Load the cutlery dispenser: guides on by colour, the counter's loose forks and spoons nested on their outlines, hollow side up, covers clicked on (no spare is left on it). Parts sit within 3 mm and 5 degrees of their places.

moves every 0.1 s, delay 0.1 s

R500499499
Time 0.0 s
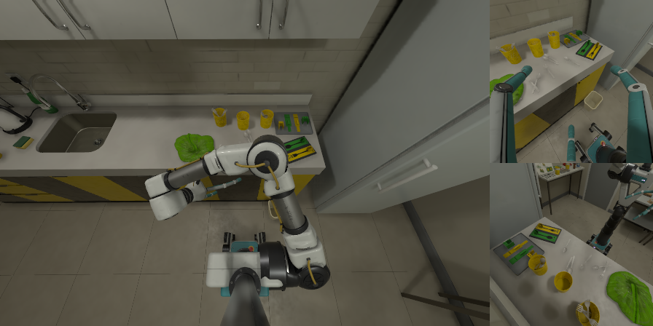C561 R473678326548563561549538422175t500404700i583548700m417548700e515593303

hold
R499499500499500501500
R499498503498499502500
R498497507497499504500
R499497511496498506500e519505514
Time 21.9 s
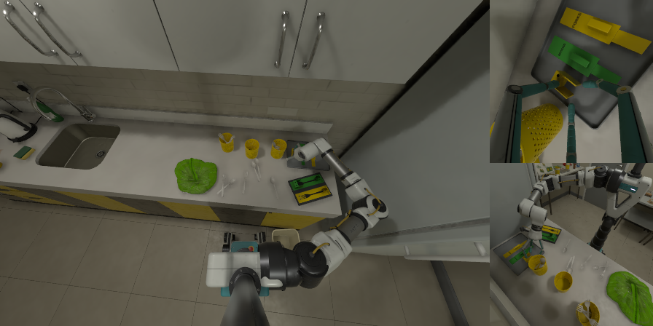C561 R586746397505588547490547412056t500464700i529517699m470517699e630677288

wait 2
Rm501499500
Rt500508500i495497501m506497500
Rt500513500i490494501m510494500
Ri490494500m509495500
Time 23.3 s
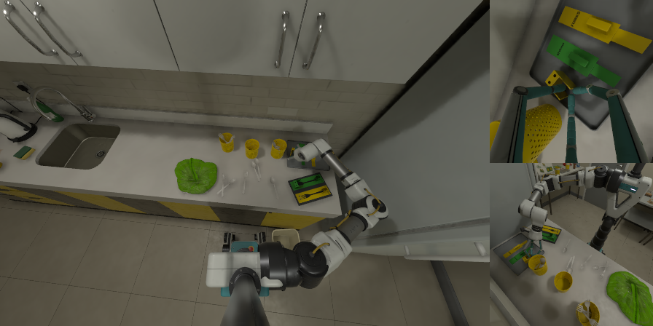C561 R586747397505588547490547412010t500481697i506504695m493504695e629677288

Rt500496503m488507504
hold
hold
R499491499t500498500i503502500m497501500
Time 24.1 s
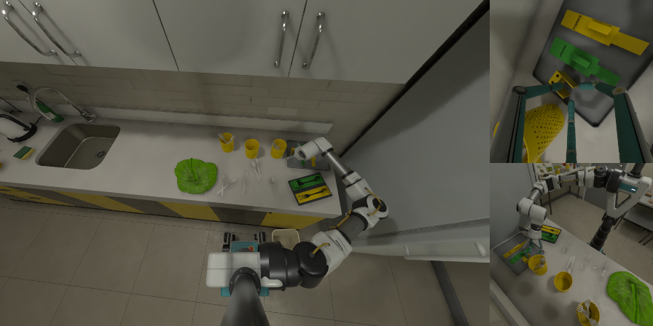C562 R586744397505589546490547412039t500473699i522513699m478513699e629676288

R501482518501505502500
R501489521501505502500i501500500
R501495519
R501498512
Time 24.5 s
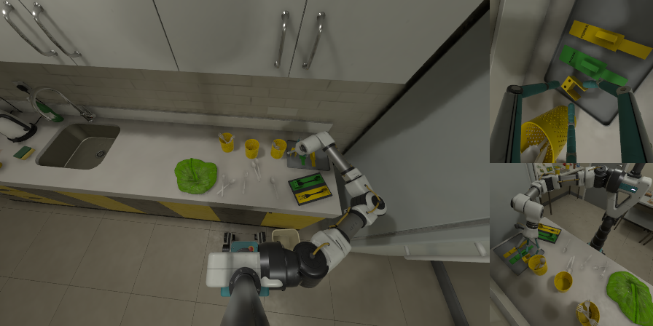C562 R586737403505588547484547413056t500465699i529517699m471517699e627675292

R500499505
hold
hold
R499504500500501500500
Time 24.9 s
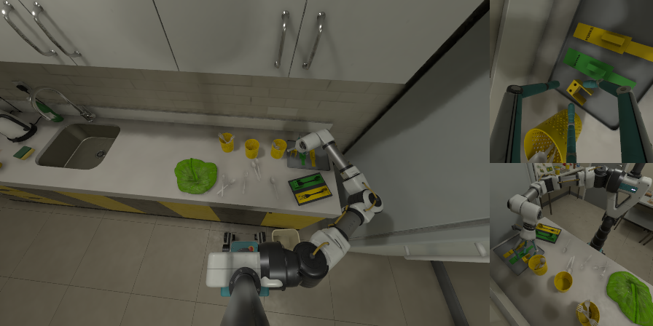C562 R587736406505588547482547414056t500465699i530517699m471517699e626675294

R499509501
R499516501
R499518501
R499518500
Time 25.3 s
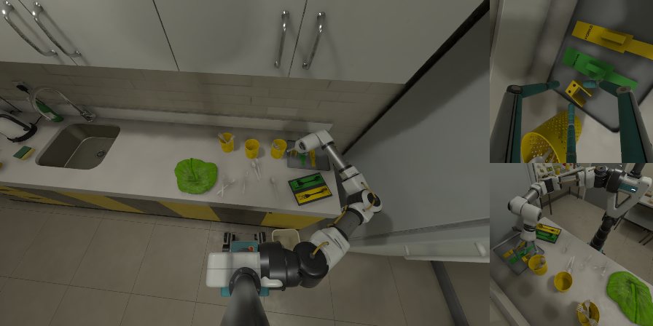C562 R587739407506588547481547414056t500465699i530517699m471517699e625676294

R499516499
R499512499
R499509499
hold
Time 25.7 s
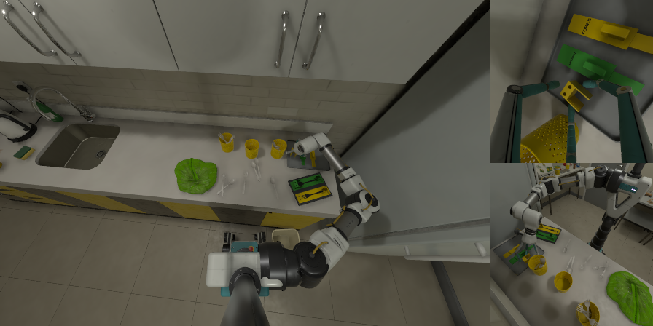C562 R587745407506588547481547414056t500465699i530517699m471517699e625678294

hold
hold
hold
Rt500506500i495497500m504498500
Rt500511500i490494500m509495500
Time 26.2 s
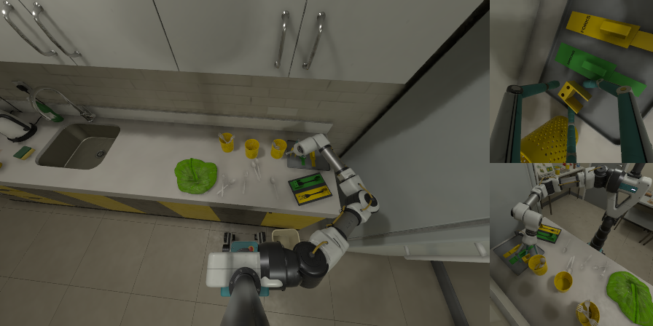C562 R587747407506588547481547414056t500465699i530517699m471517699e625679294

Rt500512500i490494500m510494500
Rt500504499i495497499m505497499
Rt500506498i491495497m509495497
Rt500509497i486492495m514493496
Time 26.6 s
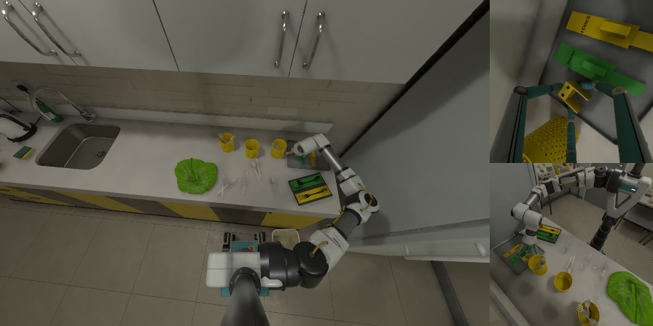C562 R587747407506588547481547414039t500475699i523513700m477513699e625679294

Ri487493496
Ri487494496m513494496
Rt500507498
hold
Rm513495496
